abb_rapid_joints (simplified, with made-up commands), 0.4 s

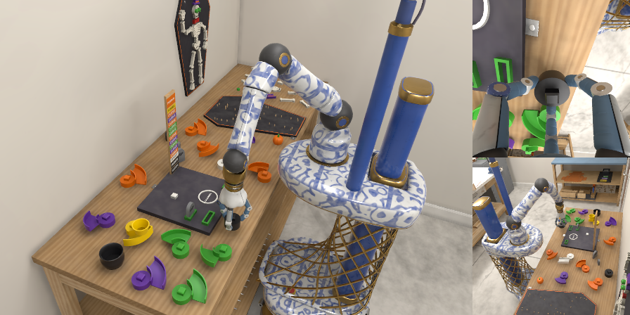R joints -35 44 28 111 -35 35 -73, 292 364 56, 0 -1 -100, -94 35 0, 49, tips 0 -31 146, 29 16 146, -29 17 146. Torso joints 577. Base. Camera -29 1229 999, 28 -75 -59, -92 -38 5
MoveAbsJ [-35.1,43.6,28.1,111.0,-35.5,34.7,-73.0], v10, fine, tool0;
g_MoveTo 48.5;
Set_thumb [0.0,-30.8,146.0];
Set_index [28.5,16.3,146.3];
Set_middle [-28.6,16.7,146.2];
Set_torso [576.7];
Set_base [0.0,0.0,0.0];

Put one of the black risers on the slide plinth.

MoveAbsJ [-23.6,42.1,32.1,101.8,-30.6,45.3,-85.2], v300, fine, tool0;
g_MoveTo 34.0;
Set_thumb [0.0,-4.9,134.7];
Set_index [-4.9,-2.4,127.8];
Set_middle [4.7,-2.1,127.8];
Set_base [0.2,0.1,0.0];
